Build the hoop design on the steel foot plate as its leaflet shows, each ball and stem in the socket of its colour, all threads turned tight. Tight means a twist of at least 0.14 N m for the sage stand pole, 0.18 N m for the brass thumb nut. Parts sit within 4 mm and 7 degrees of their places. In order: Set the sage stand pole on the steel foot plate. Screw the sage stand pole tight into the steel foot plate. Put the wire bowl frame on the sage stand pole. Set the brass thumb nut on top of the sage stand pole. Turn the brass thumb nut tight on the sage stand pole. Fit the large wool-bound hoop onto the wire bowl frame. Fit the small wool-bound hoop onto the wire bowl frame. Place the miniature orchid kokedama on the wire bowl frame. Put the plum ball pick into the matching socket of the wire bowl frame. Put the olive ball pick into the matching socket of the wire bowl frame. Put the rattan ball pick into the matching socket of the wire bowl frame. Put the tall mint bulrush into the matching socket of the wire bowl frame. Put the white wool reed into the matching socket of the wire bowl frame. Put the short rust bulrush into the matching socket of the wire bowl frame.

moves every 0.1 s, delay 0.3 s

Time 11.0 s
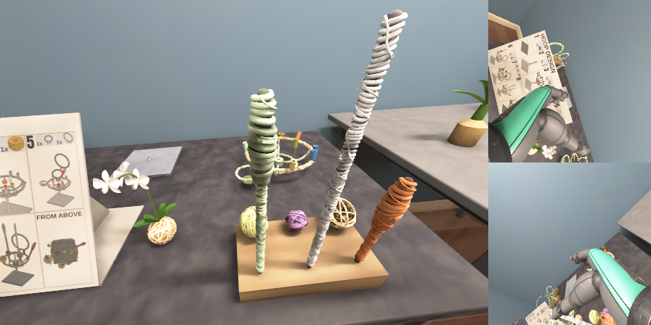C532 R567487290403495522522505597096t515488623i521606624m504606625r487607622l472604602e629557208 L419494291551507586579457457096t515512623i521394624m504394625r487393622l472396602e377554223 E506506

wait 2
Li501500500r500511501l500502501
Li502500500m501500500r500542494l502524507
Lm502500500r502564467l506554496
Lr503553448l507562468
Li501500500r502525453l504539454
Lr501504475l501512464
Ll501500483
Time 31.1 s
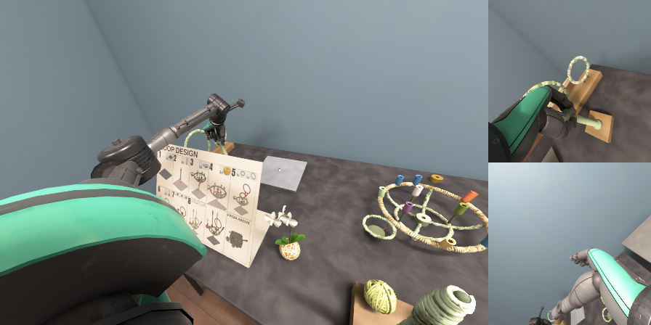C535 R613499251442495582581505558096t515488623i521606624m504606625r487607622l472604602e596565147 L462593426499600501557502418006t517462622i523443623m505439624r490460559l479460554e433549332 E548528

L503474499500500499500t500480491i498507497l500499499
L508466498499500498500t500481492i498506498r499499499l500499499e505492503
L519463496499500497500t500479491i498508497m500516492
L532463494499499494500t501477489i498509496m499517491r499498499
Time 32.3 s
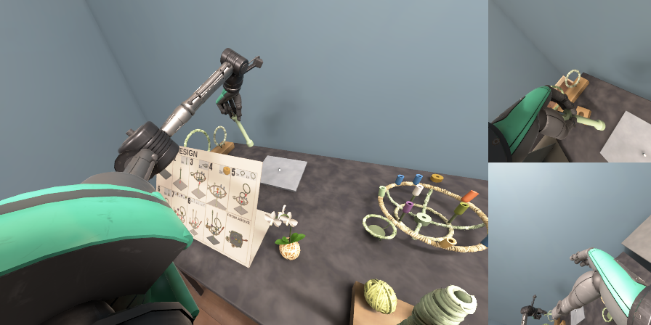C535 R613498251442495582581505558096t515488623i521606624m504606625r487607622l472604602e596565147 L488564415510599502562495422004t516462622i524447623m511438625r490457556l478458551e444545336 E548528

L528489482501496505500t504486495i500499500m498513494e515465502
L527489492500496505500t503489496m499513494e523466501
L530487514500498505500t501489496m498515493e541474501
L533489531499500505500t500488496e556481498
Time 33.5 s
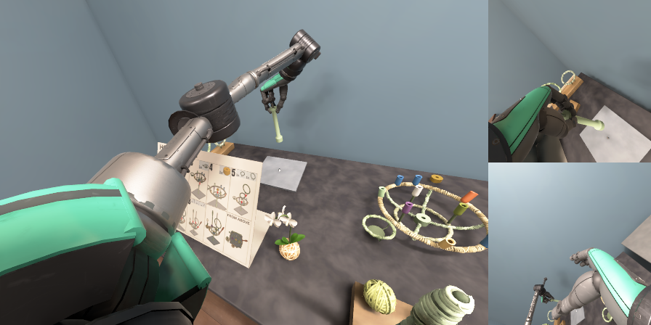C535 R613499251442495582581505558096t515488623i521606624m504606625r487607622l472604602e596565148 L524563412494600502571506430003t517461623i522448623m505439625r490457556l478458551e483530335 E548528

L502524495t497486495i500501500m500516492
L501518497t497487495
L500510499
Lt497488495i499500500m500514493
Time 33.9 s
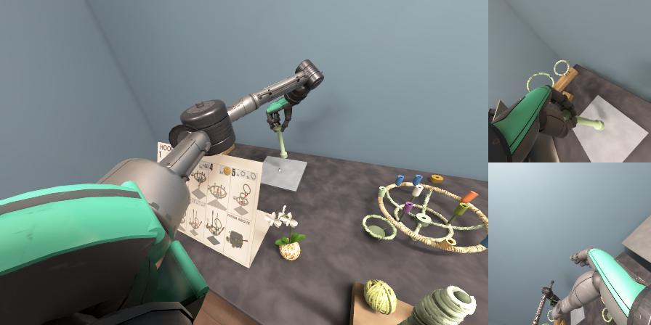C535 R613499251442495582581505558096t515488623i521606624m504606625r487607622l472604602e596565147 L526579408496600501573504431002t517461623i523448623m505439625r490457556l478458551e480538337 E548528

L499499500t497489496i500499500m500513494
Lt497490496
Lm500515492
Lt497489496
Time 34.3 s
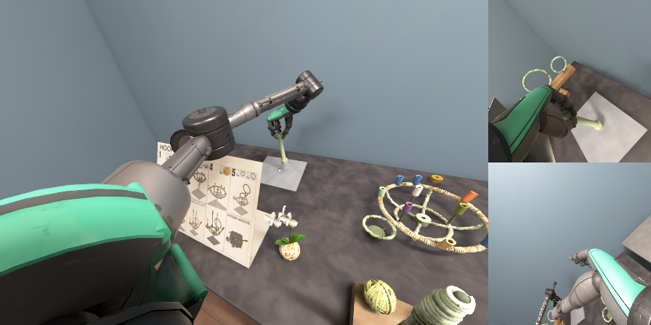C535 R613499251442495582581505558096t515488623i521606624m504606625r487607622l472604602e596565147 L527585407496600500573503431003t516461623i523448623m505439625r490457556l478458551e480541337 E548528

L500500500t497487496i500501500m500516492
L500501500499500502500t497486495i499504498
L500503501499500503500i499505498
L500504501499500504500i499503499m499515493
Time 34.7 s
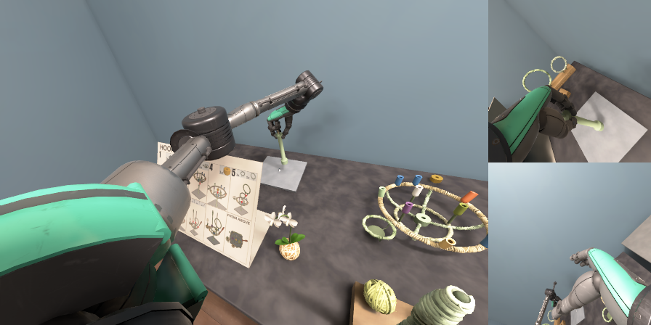C535 R613499251442495582581505558096t515488623i521606624m504606625r487607622l472604602e596565148 L527585407496600500573503431004t516462623i523447623m506439625r490457556l478458551e480541337 E548528

L500506501498500505500t498487495i499501500
L500506501498500505500t498488495
L500505502498500505500t498489496m500514493
L500505502498500505500
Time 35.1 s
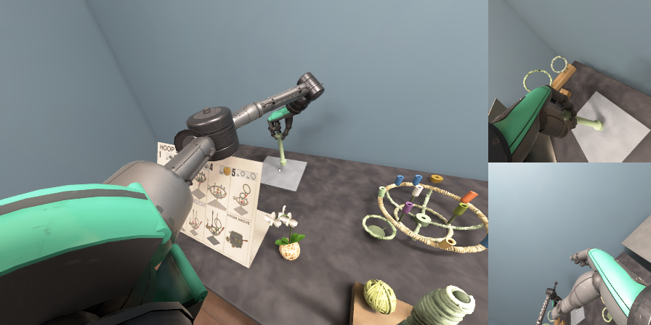C535 R613499251442495582581505558096t515488623i521606624m504606625r487607622l472604602e596565148 L526586407492600499573505431003t515462623i523449622m506439625r490457556l478458551e482541336 E548528

L501505501498500504500
L500504501499500504500
L500503501499500504500
hold
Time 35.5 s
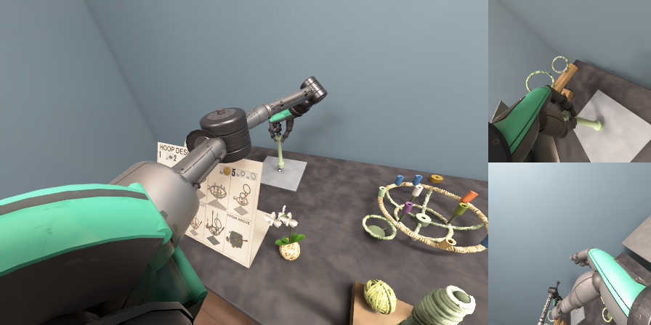C535 R613499251442495582581505558096t515488623i521606624m504606625r487607622l472604602e596565148 L526589408485599495572508431004t515463623i522449623m506439625r490457556l478458551e490542334 E548528

Li501500500m500514492
hold
hold
L499500500
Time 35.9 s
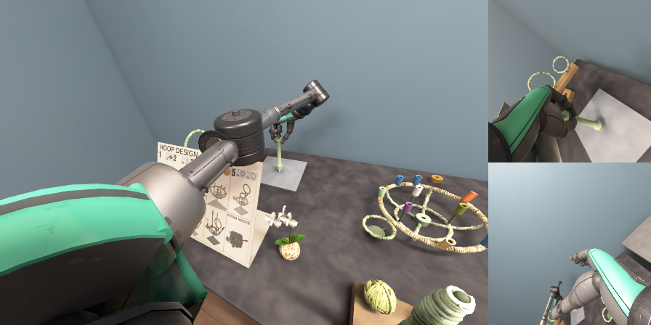C535 R613499251442495582581505558096t515488623i521606624m504606625r487607622l472604602e596565148 L526591408480598493572510431004t515463623i522449623m506439625r490457556l478458551e496542331 E548528

L499501500
L499502500499500499500
L499503500
L499504500
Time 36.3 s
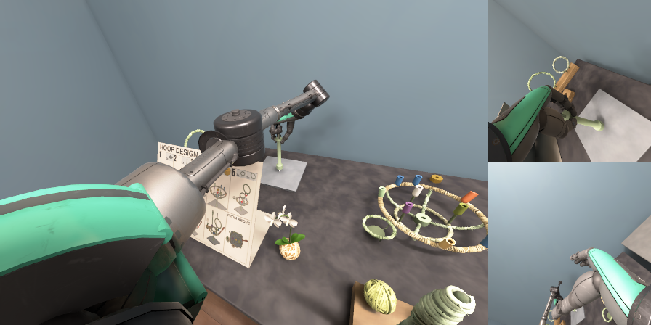C535 R613499251442495582581505558096t515488623i521606624m504606625r487607622l472604602e596565148 L526591409480598494572510431004t515463623i523449623m507439625r490457556l478458551e496543331 E548528

L500504500
L500504500
L500504499
L500499500i499501500
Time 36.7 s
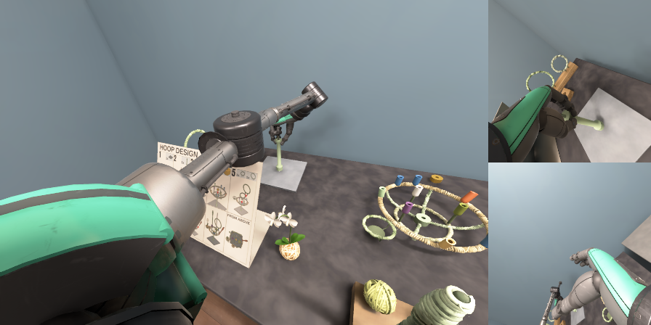C535 R613499251442495582581505558096t515488623i521606624m504606625r487607622l472604602e596565148 L526593409481598493572509431004t515463623i523449623m507439625r490457556l478458551e496543331 E548528

hold
hold
hold
hold
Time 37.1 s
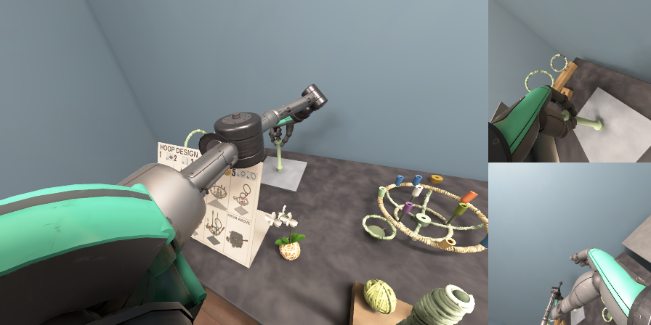C535 R613499251442495582581505558096t515488623i521606624m504606625r487607622l472604602e596565148 L526594409481598493572509431004t515463623i523449623m507439625r490457556l478458551e496544331 E548528

hold
L501499500500502500500
L501499500500510500500t500489496i500501499
L501498499500518500500
L500498499500522500500
L500498499500523500500
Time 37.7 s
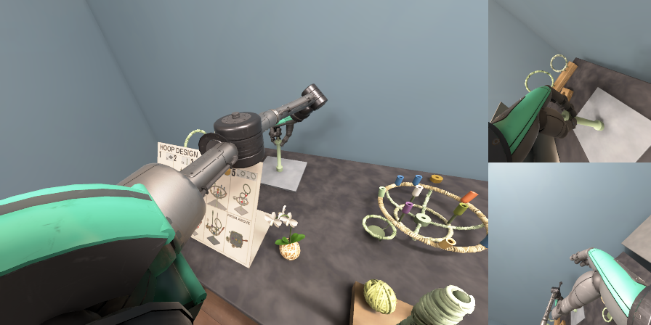C535 R613499251442495582581505558096t515488623i521606624m504606625r487607622l472604602e596565148 L526594409481598493571509430004t515463623i522449623m507439625r490457556l478458551e495544331 E548528

L500498498500529500500t500487496m499514493
L500498498500541499500
L499498497500550499500e436496503
L498498497500553499500
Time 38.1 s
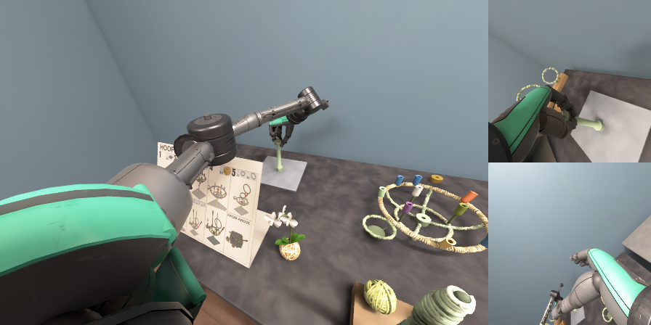C535 R613499251442495582581505558096t515488623i521606624m504606625r487607622l472604602e596565148 L526594408479598499548509413004t515463623i522450622m507440624r490457556l478458551e479544337 E548528

L497499497500553500500
L496499498500552499500
L495499499500550499500t497488496i500499500m498511494
L495499500500545499500
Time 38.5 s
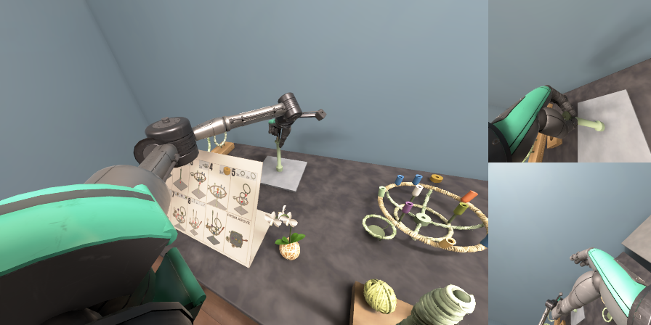C535 R613498251442495582581505558096t515488623i521606624m504606625r487607622l472604602e596565148 L526594407483598511484508402003t517464624i522450622m507441624r490457556l478458551e454543338 E548528

L496499501500540499500t497489496e488497496
L496499503500538499500t496488496
L496499504500538499500
L496499504501538498500t495487495i500502500m500512494
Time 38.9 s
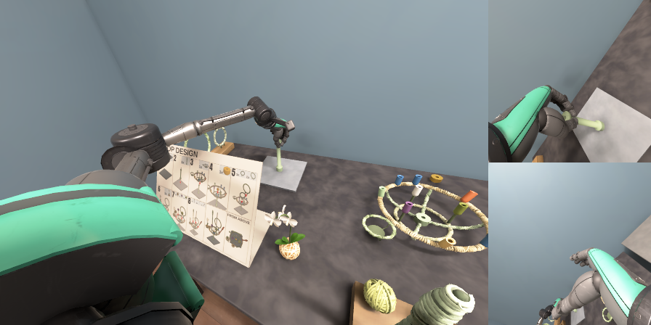C535 R613498251442495582581505558096t515488623i521606624m504606625r487607622l472604602e596565148 L525594406494598519424507436003t517463624i522449622m506441624r490457556l478458551e440544335 E548528

L497498504501528498500t494487495
hold
L499498504500503499500t493488496
hold
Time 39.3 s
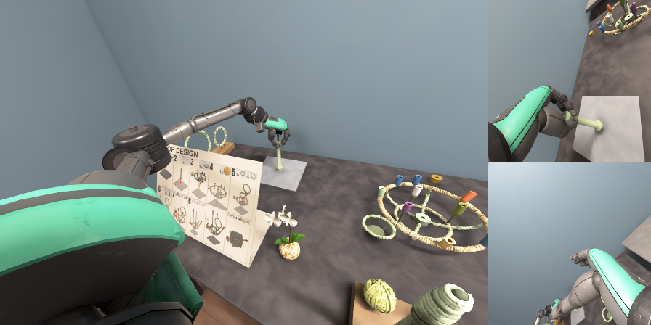C535 R613499251442495582581505558096t515488623i521606624m504606625r487607622l472604602e596565148 L524594406505598519401507486003t519463624i522448622m506441624r490457556l478458551e441545336 E548528

Lt493490497i499500500m499511495
L500500501500500500500t493491497m499510495
hold
Lt493490496
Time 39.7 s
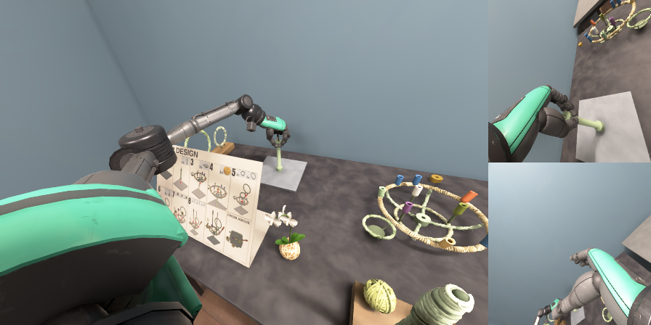C535 R613499251442495582581505558096t515488623i521606624m504606625r487607622l472604602e596565148 L524594406508598518400508497003t519463624i523449623m507441624r490457556l478458551e443545336 E548528

hold
hold
L500500500
hold
hold
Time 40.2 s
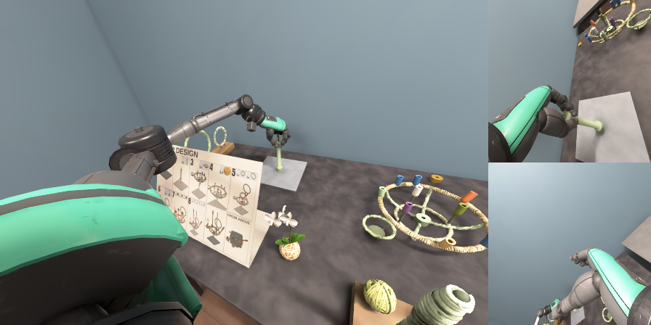C535 R613499251442495582581505558096t515488623i521606624m504606625r487607622l472604602e596565148 L524594406508598518400508497003t518463624i522448623m507441624r490457556l478458551e443545336 E548528

L500499501
L500499500
hold
hold
hold
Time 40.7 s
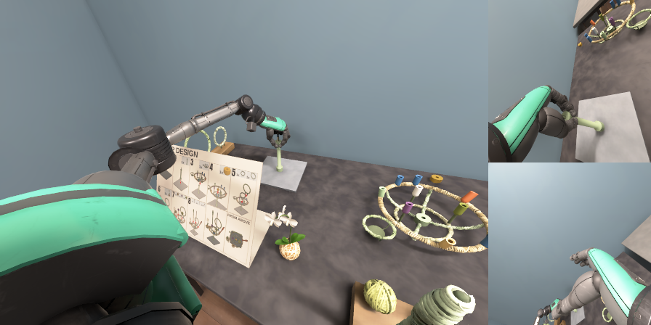C535 R613499251442495582581505558096t515488623i521606624m504606625r487607622l472604602e596565148 L524594406508598518400508497003t517463624i522448623m507441624r490457556l478458551e443545336 E548528

L500499503500499500500t496493498m499507497
L500499505501498499500t499498499m500502499
L500499505501498499500t500501500i500499500m500499500
L500499504501496499500t499501500i500498500m500498500
L500499504500484499500t498502500i500498500m500498500
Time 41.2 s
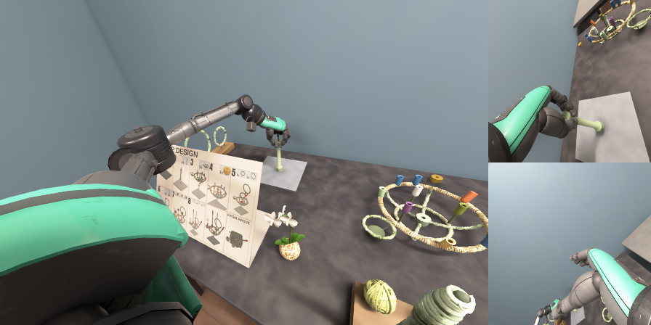C535 R613499251442495582581505558096t515488623i521606624m504606625r487607622l472604602e596565148 L524594406508598518400508496004t517463624i522448623m507441624r490457556l478458551e443545336 E548528

L501500503500470498500t498502500i500497500m500498500
L501500502501464497500t497506500i500492501m500494500r500501502l500501501
L501500501500463497500t495509500i501486501m500493500r500501504l500501504
L502500500499463496500t495510499i501485501l500501503
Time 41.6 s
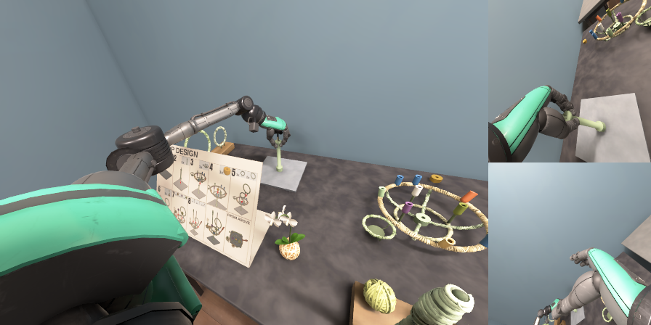C535 R613499251442495582581505558096t515488623i521606624m504606625r487607622l472604602e596565148 L524594407507598519401509486009t520466624i522446623m507439625r490457556l478458551e441545335 E548528

L503500500499460496500t498505500i501492501r500501506l501501505
L503499501499454495500
L502499503497450495500r500501505l500500503
L501500503496448495500t500499500l500500502
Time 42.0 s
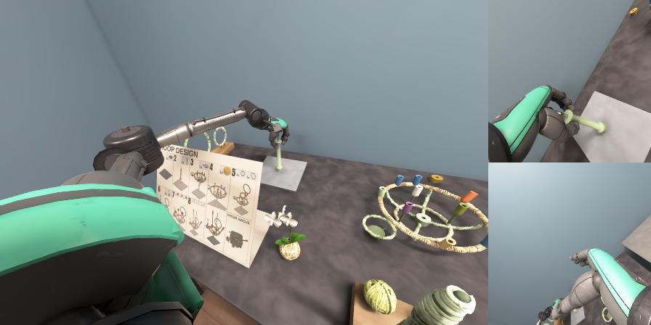C535 R613499251442495582581505558096t515488623i521606624m504606625r487607622l472604602e596565148 L524594407500598521423513438027t515475624i523433625m507432625r490458559l478460554e437543334 E548528

L500501503495448495500t500499500
L499501503494449495500r500500501
L498500502493449495500l501500501
L498500501492449495500e557497500
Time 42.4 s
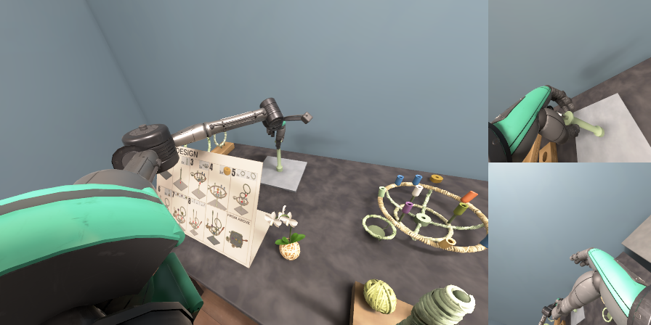C535 R613499251442495582581505558096t515488623i521606624m504606625r487607622l472604602e596565148 L525594408496599515483514403031t515476624i523430625m507431625r490460565l478460558e447545337 E548528

L498501500494462497500
L499500499497482499500l500501501
hold
hold
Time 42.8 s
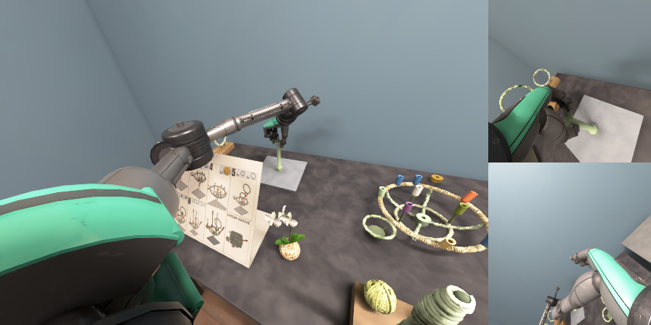C535 R613498251442495582581505558096t515488623i521606624m504606625r487607622l472604602e596565148 L524594409498600503555503416030t515476624i523430625m507431625r490460566l479460559e468546338 E548528

hold
Lt500495500i500506500m500505500
Lt500489500i500511500m500511500
Lt500492500i500509500m500508500
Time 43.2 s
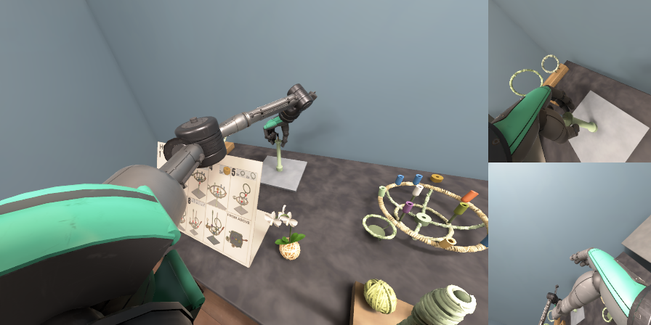C535 R613498251442495582581505558096t515488623i521606624m504606625r487607622l472604602e596565148 L524594409499600500567501426030t515476624i523430625m507431625r490460566l478461560e474546338 E548528

Lt501495499i500501499m499501499l501500499
Lt501490496i500501498m499500498r500500497l501500497
Lt502483494i499503498m499503497
Li499505498m500505498r500500497
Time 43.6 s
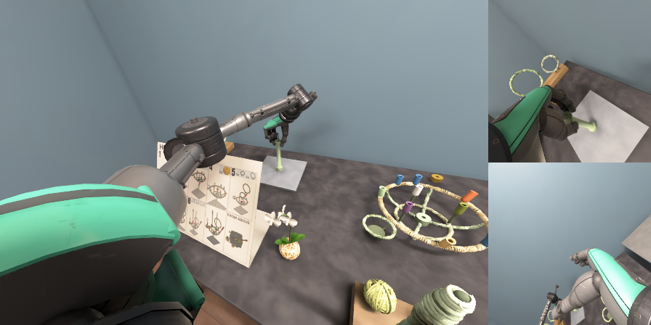C535 R613498251442495582581505558096t515488623i521606624m504606625r487607622l472604602e596565148 L524594409499600500567501426016t515470625i523439625m507440625r490460566l478461560e474546338 E548528

Lt501484495i499505499m500505499r500500497l501499497
Lt501485495m500505499
Li500502500m500506498r500500497
Lt501484495i500502500m500506498r500499497l500500498
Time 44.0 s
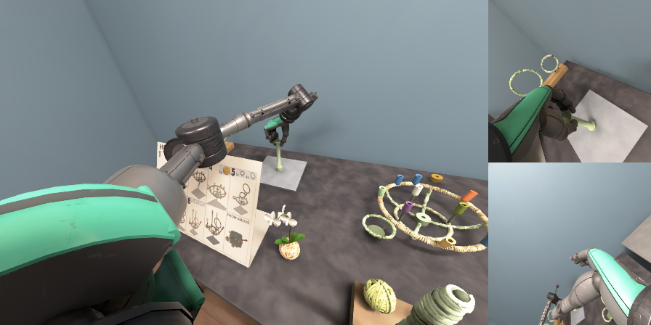C535 R613498251442495582581505558096t515488623i521606624m504606625r487607622l472604602e596565148 L524594409499600500567501426010t516466623i523442623m506440623r490460563l479461557e473546338 E548528

Ll500500498
Lr500499497l500500498
Ll500499498
Lr500499498
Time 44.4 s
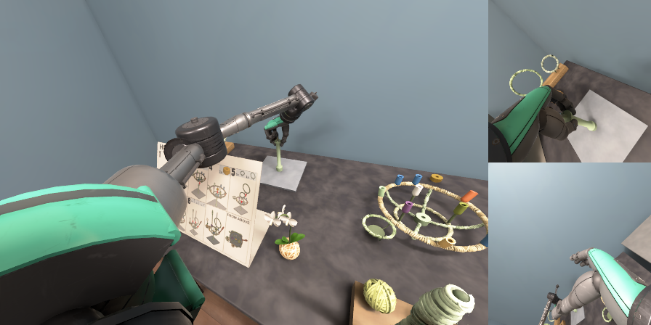C535 R613498251442495582581505558096t515488623i521606624m504606625r487607622l472604602e596565148 L524594409499600500567501426008t516466623i522445623m506441623r490460560l479460554e474546338 E548528

L497498502500515500500m499507497
L498498502500539499500r500499499l500499499
L497499501500555499500r500499499
L496498499500560499500e441496496
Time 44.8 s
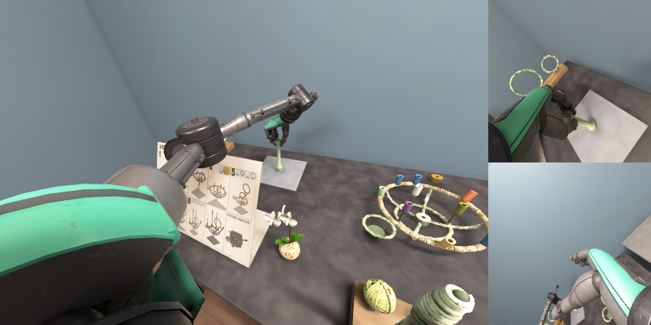C535 R613498251442495582581505558096t515488623i521606624m504606625r487607622l472604602e596565148 L524594408499600500565501424007t516465623i522446623m506440624r490459557l478459552e473546338 E548528

L495498499500559499500t496485495e451494494
L495498500500556499500t494487495
L494498501500552499500
L494498502500548499500t493488495
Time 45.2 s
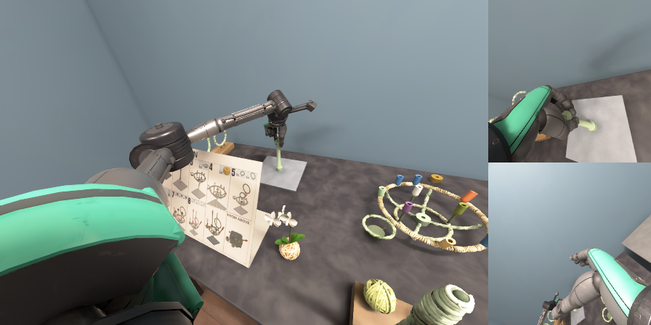C535 R613499251442495582581505558096t515488623i521606624m504606625r487607622l472604602e596565148 L525594408499600500493500400004t521463623i522446623m505442623r490458556l478458551e453546338 E548528

L494498503500546498500t492488495
L494498503499546498500m500508497
L494498504500546499500t491489496
L495498504500543499500
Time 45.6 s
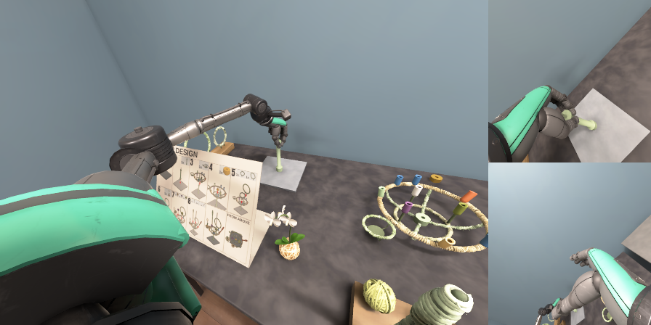C535 R613499251442495582581505558096t515488623i521606624m504606625r487607622l472604602e596565148 L524594407498600501427499432004t521462623i522446623m505441623r490458556l478458551e443546336 E548528

L496498504500528499500
Lt491490495
hold
hold
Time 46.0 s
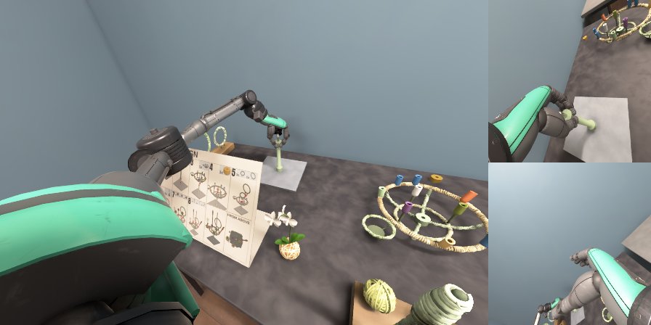C535 R613499251442495582581505558096t515488623i521606624m504606625r487607622l472604602e596565148 L523594407500600501401500488005t520462623i523445623m506440624r490458556l478458551e451548338 E548528

L499500501500500500500t491490496
hold
hold
hold
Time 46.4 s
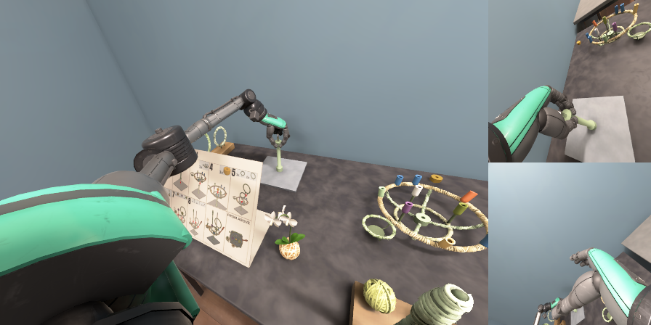C535 R613499251442495582581505558096t515488623i521606624m504606625r487607622l472604602e596565148 L523594407500600501400500492005t519462622i522445623m506439624r490458556l478458551e454548338 E548528

L500500500500500500500
Lt492489496m500510496
hold
hold
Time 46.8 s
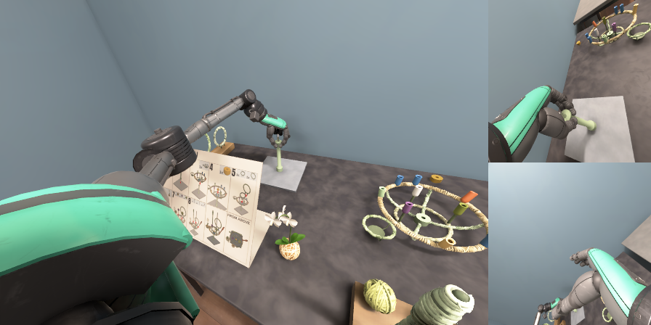C535 R613499251442495582581505558096t515488623i521606624m504606625r487607622l472604602e596565148 L524594406500600501400501492005t517463623i522446623m505439624r490458556l478458551e454548338 E548528

L500500500500500500500
hold
hold
hold
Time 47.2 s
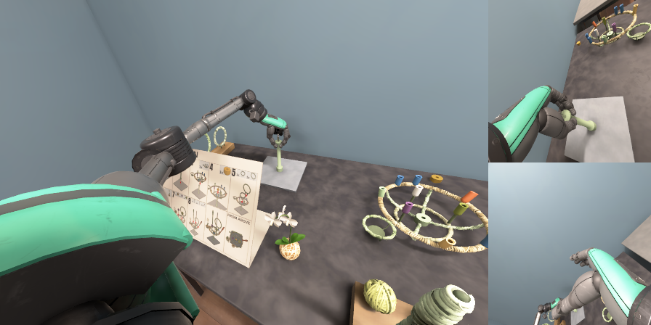C535 R613499251442495582581505558096t515488623i521606624m504606625r487607622l472604602e596565148 L524594406501600501400501492006t515463623i522446623m506439624r490458556l478458551e453549338 E548528

L499499504499499501500t496491497m500508497
L498498506499498501500t498497499m500503499
L498498506t500501500m500499500
L498498505500495500500i500499500
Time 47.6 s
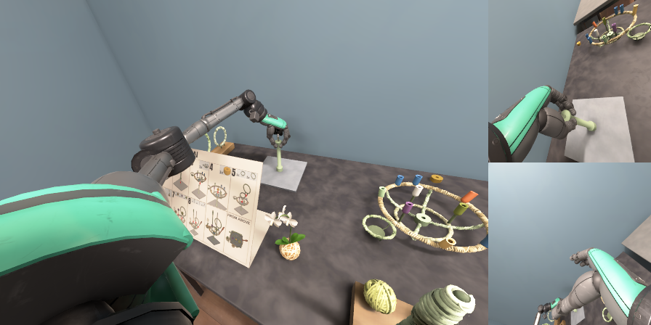C535 R613499251442495582581505558096t515488623i521606624m504606625r487607622l472604602e596565148 L524594406501600501400501492006t514463623i522446623m506439624r490458556l478458551e453549338 E548528

L499499504500479500500t499501500i500498500m500499500
L500499503501463500500t499501500i500498500m500498500
L500499501501455500500t499505500i500496500m500495500r500500501l500500501
L500499500500454500500t500509500i500492500m500494500r500500503l500501504
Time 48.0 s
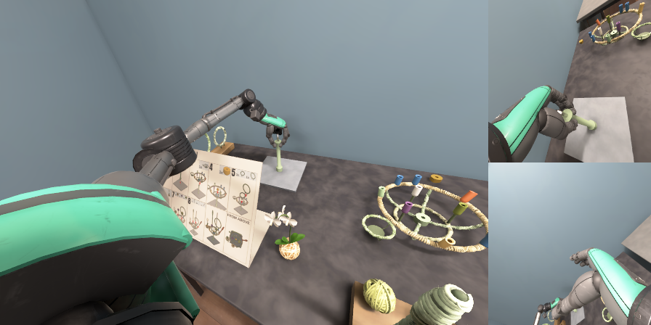C535 R613499251442495582581505558096t515488623i521606624m504606625r487607622l472604602e596565148 L523594407500600500401500485010t515466624i523444623m506438625r490458556l478458551e454548338 E548528

L501499500500454500500t500509500i500490501r500501504l500501503
L502499501500453499500t501505500i500490501r500502507l501502505
L502499501500451499500i500496501l500501503e515498504
L502499501500449500500m501499501r499500504l500500503
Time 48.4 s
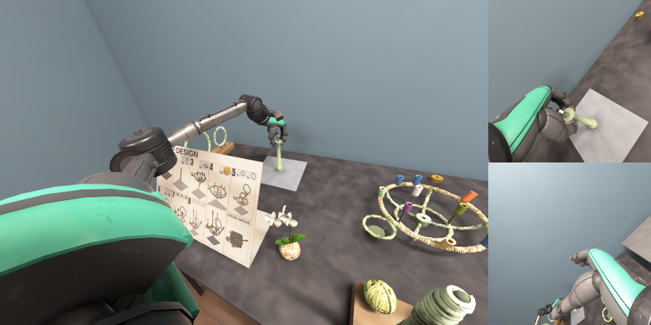C535 R613499251442495582581505558096t515488623i521606624m504606625r487607622l472604602e596565148 L523594407499600501430500429023t514472624i523436624m506433625r490458558l478459553e443547336 E548528

L501499502500448501500t500500501r500500502l500500502
L501501502500448501500r500500502
L500500501500447501500l501500501e551501503
L499500501499447500500l501500501
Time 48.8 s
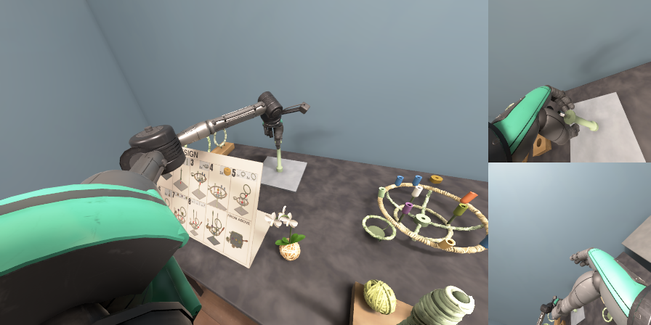C535 R613499251442495582581505558096t515488623i521606624m504606625r487607622l472604602e596566148 L524594408501600501495501400030t515475624i523430625m506431625r490459564l478460557e448546337 E548528

L499499500499457501500
L500500498499477501500
L500500498l500501501
hold
